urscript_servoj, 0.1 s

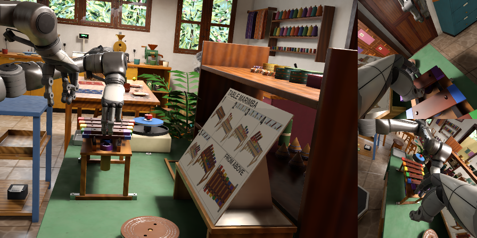R joints 113 50 -74 109 129 -56 -14, 504 58 336, -1 -1 -100, -8 100 -1, 50, tips 13 18 134, 25 84 135, 7 84 135, -11 44 71. L joints 79 89 -63 131 100 -53 11, 540 239 227, 0 0 -100, -61 79 0, 31, tips 15 -27 134, 26 -74 135, 7 -74 135, -11 -46 60. Torso joints 602. Base. Camera 1225 -682 521, -42 88 -21, 89 44 9
servoj([1.9673, 0.8806, -1.2972, 1.9004, 2.2487, -0.9767, -0.2380]) # right
rq_move(132) # right
set_thumb([0.013, 0.018, 0.134]) # right
set_index([0.025, 0.084, 0.135]) # right
set_middle([0.007, 0.084, 0.135]) # right
set_ring([-0.011, 0.044, 0.071]) # right
servoj([1.3865, 1.5484, -1.1075, 2.2901, 1.7501, -0.9267, 0.1907]) # left
rq_move(179) # left
set_thumb([0.015, -0.027, 0.134]) # left
set_index([0.026, -0.074, 0.135]) # left
set_middle([0.007, -0.074, 0.135]) # left
set_ring([-0.011, -0.046, 0.060]) # left
set_torso([0.602])
set_base([0.000, 0.000, 0.0000])

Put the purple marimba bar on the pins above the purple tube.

servoj([1.9672, 0.8819, -1.2970, 1.9017, 2.2487, -0.9763, -0.2381]) # right
rq_move(133) # right
set_thumb([0.013, 0.017, 0.134]) # right
set_index([0.025, 0.085, 0.135]) # right
set_ring([-0.011, 0.043, 0.071]) # right
servoj([1.3779, 1.5482, -1.1098, 2.2920, 1.7422, -0.9186, 0.1894]) # left
rq_move(214) # left
set_thumb([0.016, -0.043, 0.130]) # left
set_index([0.025, -0.067, 0.134]) # left
set_middle([0.006, -0.066, 0.133]) # left
set_base([0.000, 0.000, -0.0002])
